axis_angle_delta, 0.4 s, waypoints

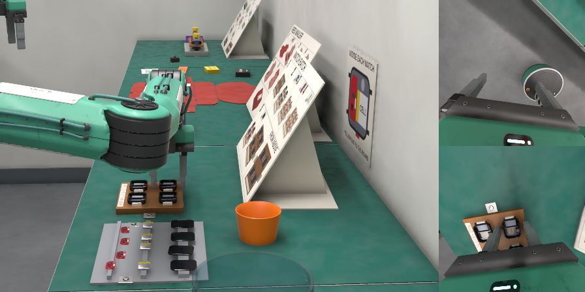R 576 -176 28, 0 0 -100, 91 -42 0, 50. L 429 545 241, 0 0 -100, 0 -100 0, 110. Base. Camera 20 -1450 537, 45 84 -30, 88 -47 0

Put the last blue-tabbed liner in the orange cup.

right position: 0.1 -0.9 1.2
left position: 0.0 0.0 0.0; rotation: 0.68 -0.73 -0.01 0.1
base: 0.0 0.0 0.0
